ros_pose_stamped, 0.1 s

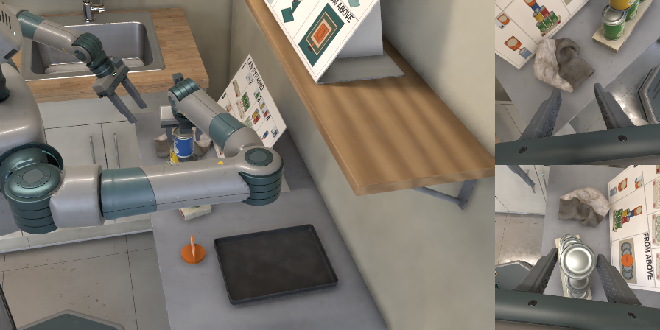R 520 88 224, 17 46 -87, 94 -35 0, 69. L 474 353 150, 44 -28 -86, -74 -65 -17, 60. Base. Camera 7 -1086 1225, 40 64 -65, 87 -49 6
right_pose: {position: {x: 0.5196, y: 0.0879, z: 0.2244}, orientation: {x: -0.795, y: -0.551, z: -0.210, w: 0.146}}
right_gripper: {position: 0.0692}
left_pose: {position: {x: 0.4743, y: 0.3532, z: 0.1504}, orientation: {x: 0.868, y: -0.419, z: 0.266, w: 0.031}}
left_gripper: {position: 0.0595}
base: {forward: 0.0000, left: 0.0000, turn_left: 0.000}

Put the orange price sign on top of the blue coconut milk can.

right_pose: {position: {x: 0.5194, y: 0.0861, z: 0.2404}, orientation: {x: -0.794, y: -0.550, z: -0.211, w: 0.147}}
left_pose: {position: {x: 0.4744, y: 0.3531, z: 0.1504}, orientation: {x: 0.868, y: -0.419, z: 0.266, w: 0.031}}
base: {forward: -0.0001, left: 0.0001, turn_left: 0.000}
